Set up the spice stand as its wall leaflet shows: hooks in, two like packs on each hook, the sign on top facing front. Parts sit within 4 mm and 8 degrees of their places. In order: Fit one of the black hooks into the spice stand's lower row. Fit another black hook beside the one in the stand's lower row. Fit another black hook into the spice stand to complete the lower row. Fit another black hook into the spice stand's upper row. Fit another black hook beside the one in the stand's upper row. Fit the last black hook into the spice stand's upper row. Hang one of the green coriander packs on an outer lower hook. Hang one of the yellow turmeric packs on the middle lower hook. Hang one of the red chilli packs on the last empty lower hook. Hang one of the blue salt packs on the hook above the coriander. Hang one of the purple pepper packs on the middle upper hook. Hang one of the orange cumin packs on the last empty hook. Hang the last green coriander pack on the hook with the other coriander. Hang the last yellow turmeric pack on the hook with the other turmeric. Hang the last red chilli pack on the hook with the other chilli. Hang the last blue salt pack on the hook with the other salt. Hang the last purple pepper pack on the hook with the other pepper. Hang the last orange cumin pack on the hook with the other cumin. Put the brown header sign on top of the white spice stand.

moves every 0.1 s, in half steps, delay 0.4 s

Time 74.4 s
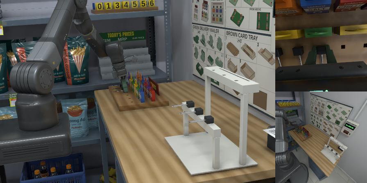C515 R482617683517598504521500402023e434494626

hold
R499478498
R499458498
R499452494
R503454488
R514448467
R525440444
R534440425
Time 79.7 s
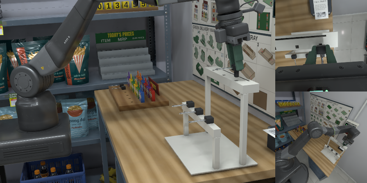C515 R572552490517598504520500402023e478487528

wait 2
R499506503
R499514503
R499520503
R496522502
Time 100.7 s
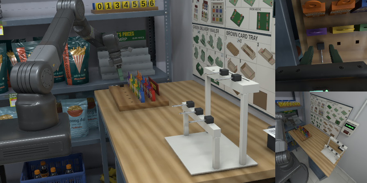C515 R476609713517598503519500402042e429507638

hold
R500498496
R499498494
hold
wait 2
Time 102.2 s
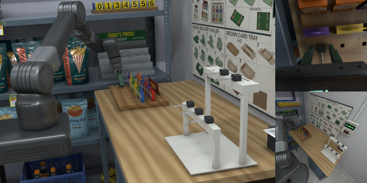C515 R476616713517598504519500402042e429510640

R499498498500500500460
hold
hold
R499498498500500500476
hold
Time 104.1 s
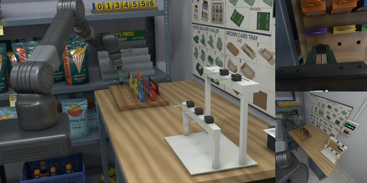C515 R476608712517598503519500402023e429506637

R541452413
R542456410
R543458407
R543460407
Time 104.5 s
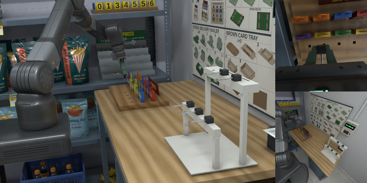C515 R483595699517598504520500402023e431493627

R541460408
R541462408
R543464407
R542464406
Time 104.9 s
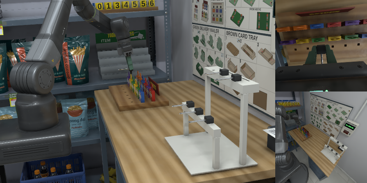C515 R492586679517598504519500402023e434481613

R542464406
R543466407
R543468407
R544468405
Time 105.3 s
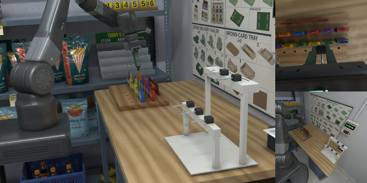C515 R502578659517598504519500402023e436473600

R543468403
R544470405
R542470406
R542470406
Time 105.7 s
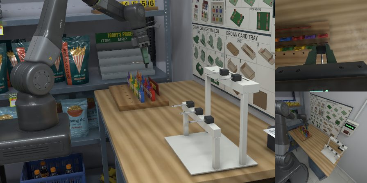C515 R512571639517598504520500402023e438468588

R544472405
R544472405
R544474405
R544474405
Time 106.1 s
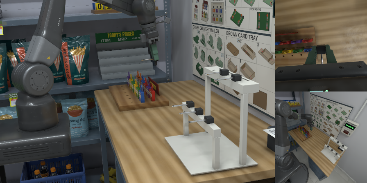C515 R522564618517598504519500402023e439465577

R544476405
R542476406
R542478406500500500500
R544478405
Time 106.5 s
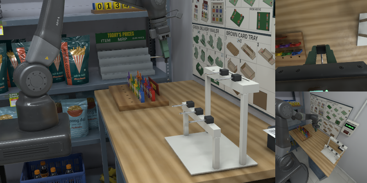C515 R532559598517598504520500402023e441464569

R546478404
R544480405
R542484406
R544484405
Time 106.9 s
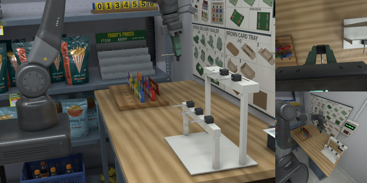C515 R542554577517599504520501402023e446464563

R544488405
R542494406
R540502411
R531512433
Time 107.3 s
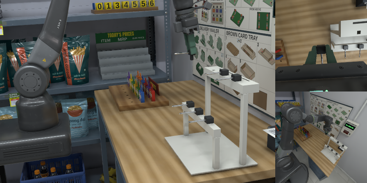C515 R552550556517599504520501402023e453467556

R518520459
R507512481
R500502496
hold
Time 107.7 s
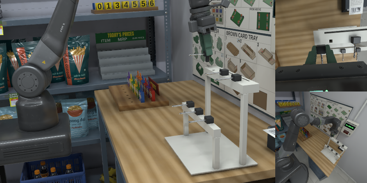C515 R562549535517599504520501402023e463472549

hold
hold
hold
R496498502
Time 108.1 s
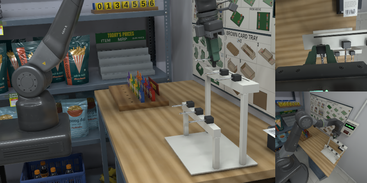C515 R565551529517599504520500402023e466475547

R495498504
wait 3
R498508501
R497516499500498500500
R497522499
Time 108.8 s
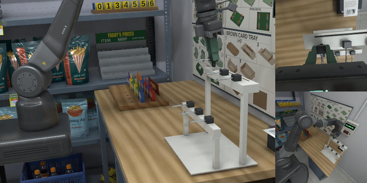C515 R565551530517598504520500402023e466474547

R498524501
R498526501
R498524501
R498514501
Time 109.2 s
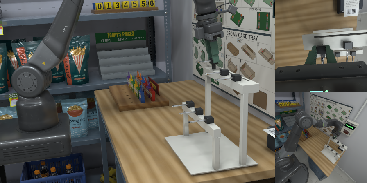C515 R565554530517599504520500402023e466475547

hold
hold
R498502501500500500519
hold
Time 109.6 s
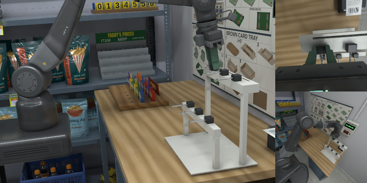C515 R565559530517599504520500402023e468476547

hold
hold
hold
hold
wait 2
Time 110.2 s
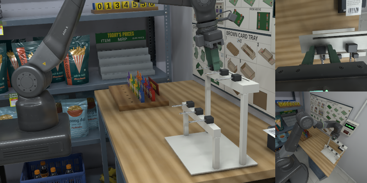C515 R565560530517598504520500402042e468476547

R498482501
R496464502500500500506
R492456510
R486460522
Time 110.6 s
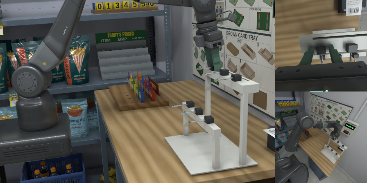C515 R565560530517598504520500402042e468476547

R474466549
R460476576
R450488591
R447500595
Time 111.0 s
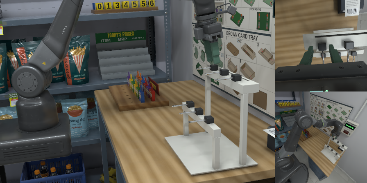C515 R564553531517598504520500402046e466474547

R448510597
R448516597
R447518595
R447520595
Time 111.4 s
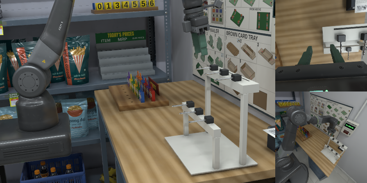C515 R555549548517598504520500402048e457469553

R449522594
R448524592
R448526592
R451528593
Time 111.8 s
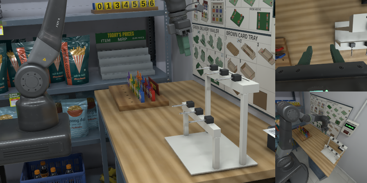C515 R544553569517598503520500402048e448465560

R450530591
R450532591
R449532590
R449534590
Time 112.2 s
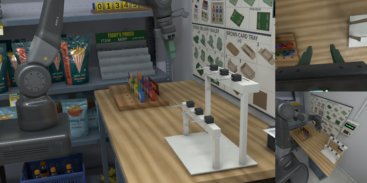C515 R533559590517598503520500402048e442463566

R451536589
R451538589
R452540588
R452542588
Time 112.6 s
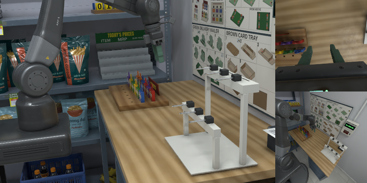C515 R523566610517598503520500402048e439464573

R453544585
R453548584
R455554578
R460556571
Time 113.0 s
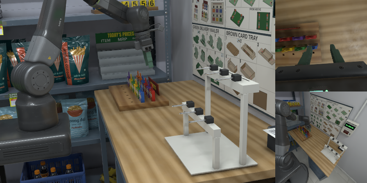C515 R512575630517598503520500402048e438466583

R472552550
R484540527
R491522509
hold
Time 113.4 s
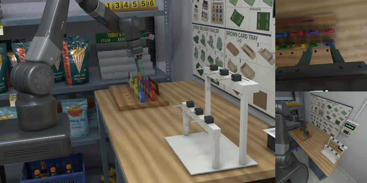C515 R503586648517598503520500402048e438472596

R499498498
R501496497500502500500
hold
hold
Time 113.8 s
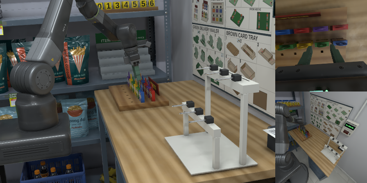C515 R499594654517598503520500402048e439476603

hold
hold
R498498496
R499498494
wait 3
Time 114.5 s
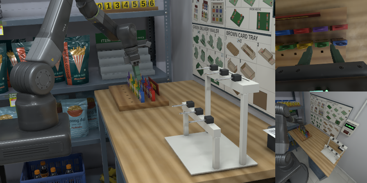C515 R500594654517599503520500402048e439476603

R497510499
R497522499
R499534498
R499540498
R498534496
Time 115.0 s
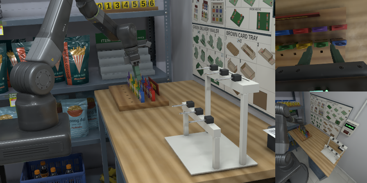C515 R500594654517599503520500402048e439476603

R498522496502498499500
R498512496
hold
hold
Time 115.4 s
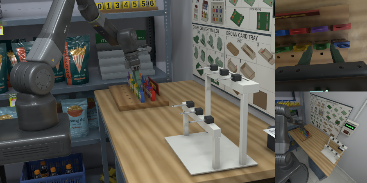C515 R500601654517599503519500402048e441479606

R497496499500500500460
R497496499500500500460
R499498498500500500460
R499498498500500500464
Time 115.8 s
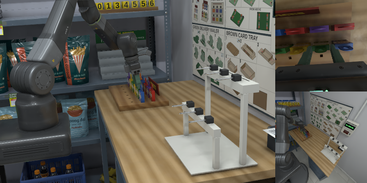C515 R500605654517598504520500402048e442481608

hold
hold
hold
hold
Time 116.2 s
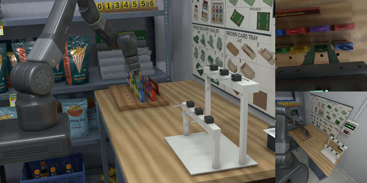C515 R499604654517598504520500402031e442481608

R499480498
R499458498
R498434496
R498420496
R498410496
R498408492
R502424471
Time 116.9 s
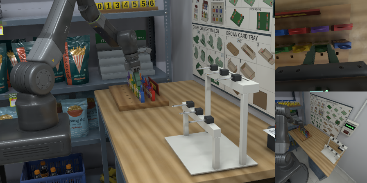C515 R500600654517598504520500402030e441479606

R504446446
R506466418
R509478399
R510488392
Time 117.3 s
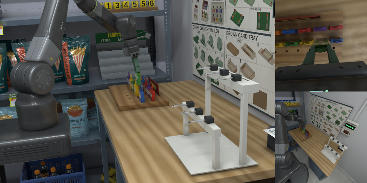C515 R499582653517598504520500402030e435472597

R507496391
R508500393
R510502392
R512504391
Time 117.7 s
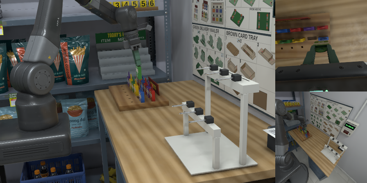C515 R501573637517598504520501402030e432465585

R511506389
R510506392
R510508392
R512510393
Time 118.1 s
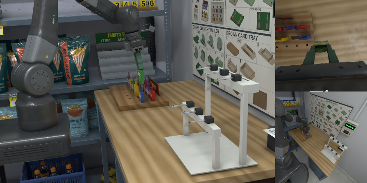C515 R503573614517598504520501402030e429461573

R512510393
R512510393
R512512393
R513514395
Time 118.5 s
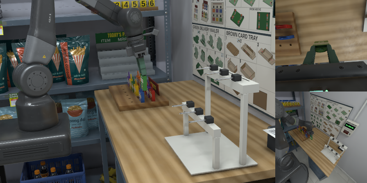C515 R506575590517598504520501402030e428459564

R515514394
R515514394
R517514393497502499500
R517514393
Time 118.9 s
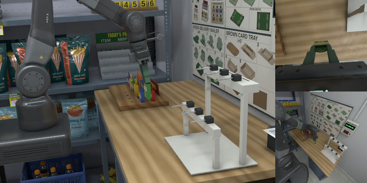C515 R509577566517598504520501402030e430458558

R518516395
R518516395
R520516396500500500500
R520516396
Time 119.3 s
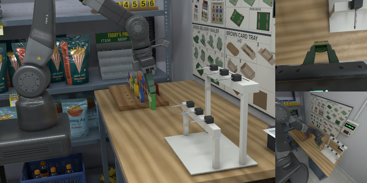C515 R512581543517598504520501402030e435460552

R523518397
R524518399
R526518400
R532516402
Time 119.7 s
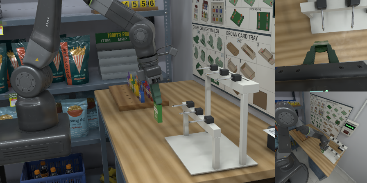C515 R516584520517598504520501402030e444463543

R538516410
R539512436
R534506464
R518500487
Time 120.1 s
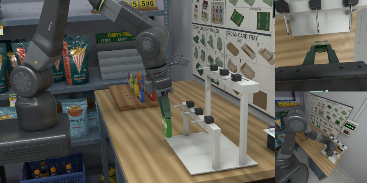C515 R522588497517598504520501402030e454469532

R504498498
hold
hold
hold
